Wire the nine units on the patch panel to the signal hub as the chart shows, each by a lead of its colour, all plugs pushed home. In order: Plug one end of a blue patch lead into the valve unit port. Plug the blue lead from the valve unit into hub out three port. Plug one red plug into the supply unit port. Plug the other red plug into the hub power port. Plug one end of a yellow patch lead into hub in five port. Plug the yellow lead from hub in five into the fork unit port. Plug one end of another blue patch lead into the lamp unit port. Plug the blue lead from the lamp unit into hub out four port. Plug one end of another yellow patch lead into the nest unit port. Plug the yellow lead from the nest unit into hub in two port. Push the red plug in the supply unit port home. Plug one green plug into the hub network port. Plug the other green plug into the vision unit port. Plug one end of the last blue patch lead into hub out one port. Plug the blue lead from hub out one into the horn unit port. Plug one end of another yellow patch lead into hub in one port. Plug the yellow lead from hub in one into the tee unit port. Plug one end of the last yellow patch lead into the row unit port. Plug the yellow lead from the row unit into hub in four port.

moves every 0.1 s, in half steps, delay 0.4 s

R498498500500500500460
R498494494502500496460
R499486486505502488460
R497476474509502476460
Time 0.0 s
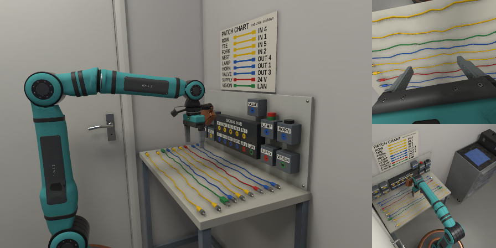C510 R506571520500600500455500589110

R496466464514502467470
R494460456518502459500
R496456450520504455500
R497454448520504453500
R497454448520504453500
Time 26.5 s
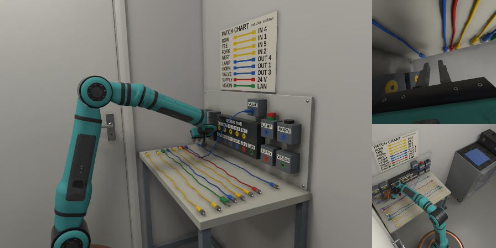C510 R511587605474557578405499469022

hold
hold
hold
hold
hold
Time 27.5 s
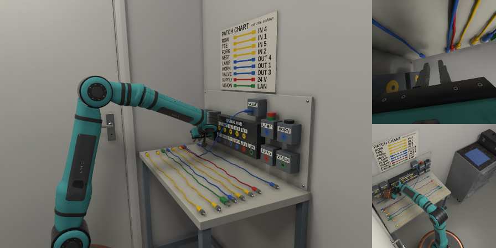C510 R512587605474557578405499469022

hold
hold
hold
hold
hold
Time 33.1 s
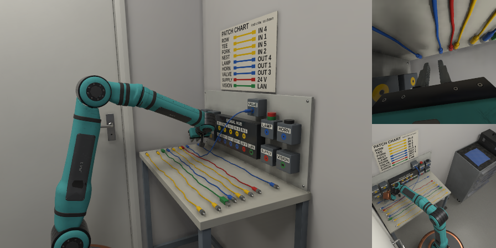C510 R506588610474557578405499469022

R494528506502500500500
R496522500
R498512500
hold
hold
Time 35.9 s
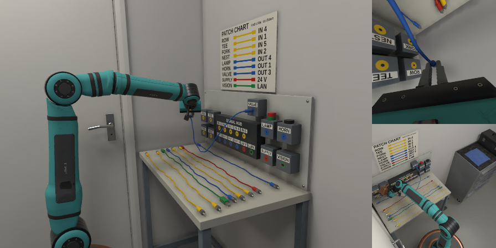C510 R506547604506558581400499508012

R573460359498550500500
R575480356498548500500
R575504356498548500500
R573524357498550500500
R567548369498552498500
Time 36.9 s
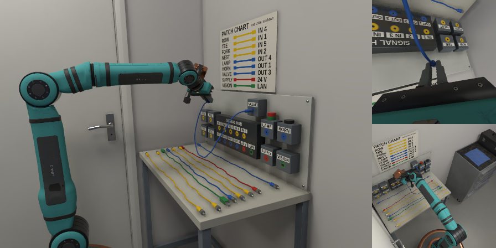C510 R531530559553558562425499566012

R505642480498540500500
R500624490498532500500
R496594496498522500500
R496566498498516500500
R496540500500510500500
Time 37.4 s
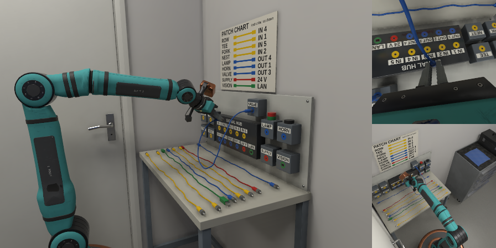C510 R538554547570559541450499587012

R498524500
R498514498500504500500
hold
hold
hold
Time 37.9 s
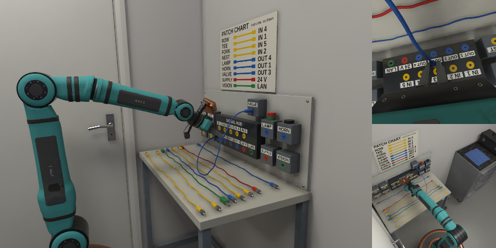C510 R538569546575559530462500593012

hold
hold
R508516502
R518532507
R527546511
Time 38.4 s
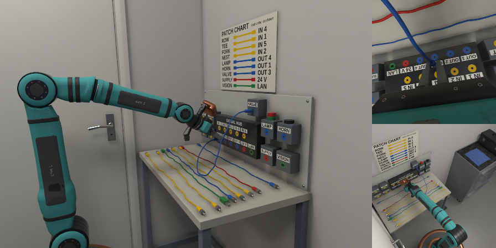C510 R538571546575559529463500593012

R531544512
R529530511
R527518511
R524506509
R522500509
R520500507
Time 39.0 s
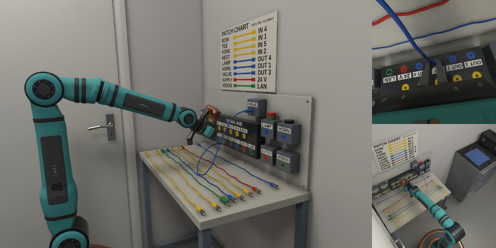C510 R542578547575559529463500593012

R520500507
R520498507
R520498507
R518498507
hold
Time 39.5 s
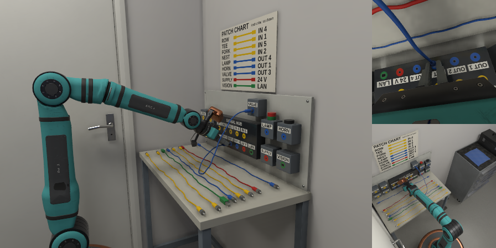C510 R546579549575560529463500593012

hold
hold
hold
hold
R508498502
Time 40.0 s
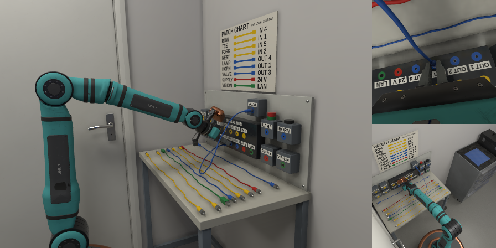C510 R547579550574560529463500593012

R502498500
R498498498
R496498498
R494498498
hold
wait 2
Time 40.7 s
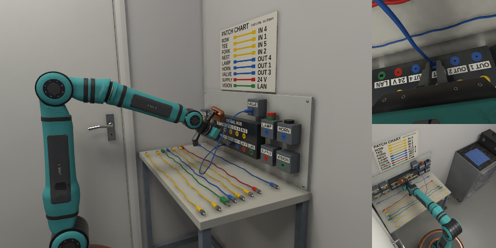C510 R547579550575560529463500593012

R496498498500500502514
R496498498500500502510
hold
hold
R492484498
R482460493
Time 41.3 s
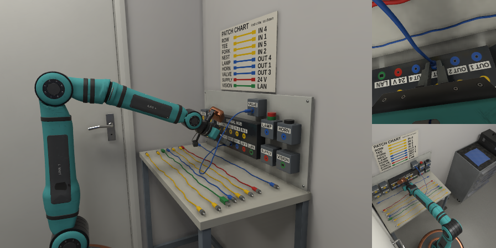C510 R547579550575559530463500593026

R469426488500504500500
R457394482500510500500
R451370480500518498500
R447358477500526498500
R447350473500532498500
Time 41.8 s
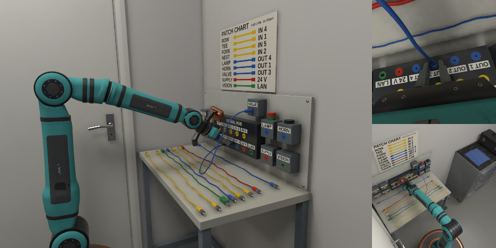C510 R546577549575560530463500593022

R448348467500534500500
R454354450500536500500
R464364426500536498500
R477384399500540498500
R492406373498544498500
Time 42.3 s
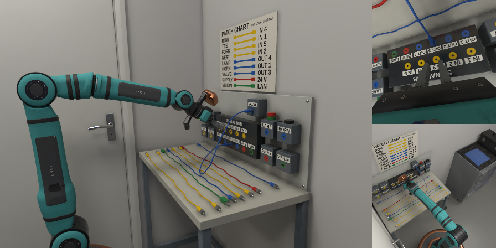C510 R537553545578559520476500597022

R505432356498546500511
R518454345498546500500
R526472337498544498500
R530486335498542498500
R534494335498540498500
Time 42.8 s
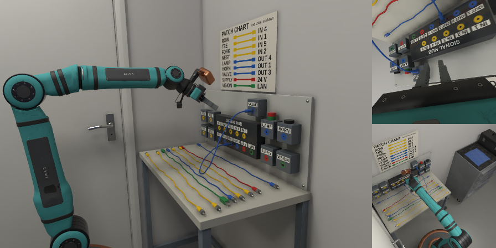C510 R532531529581559500500500600026

R534498335498538500500
R536502336498536500500
R536506336498536500500
R534516337498540498500
R532532339498544498500
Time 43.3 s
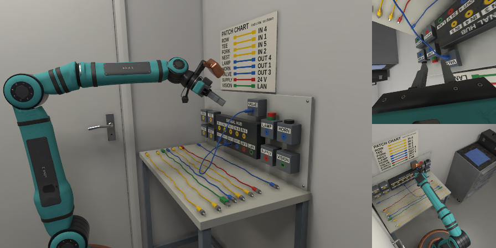C510 R538526500578559478527500596033

R531556351498542500500
R527580365498534500500
R523606389498522500500
R516628415
R509644442
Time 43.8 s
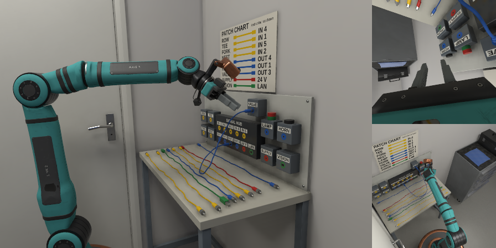C510 R545529470570558460550500587033

R504654466
R499656482
R496658494
R496650500
R496636502
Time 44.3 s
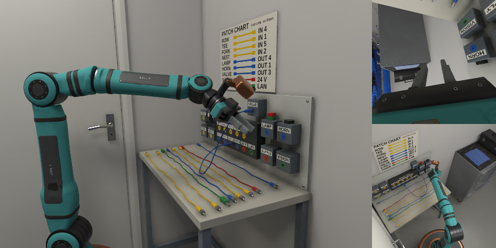C510 R550550452565558451560500580033

R496608502
R496578502
R496550502
R496530502
R498516502
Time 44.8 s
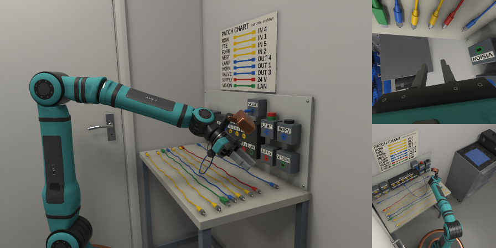C510 R550578450565558451560501580033

hold
R498502500
hold
R498498500500502500500
hold
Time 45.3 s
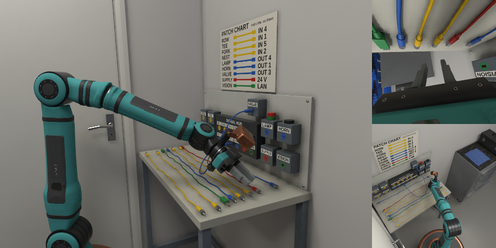C510 R549587450565558451560501580033

R498496502
hold
hold
hold
hold
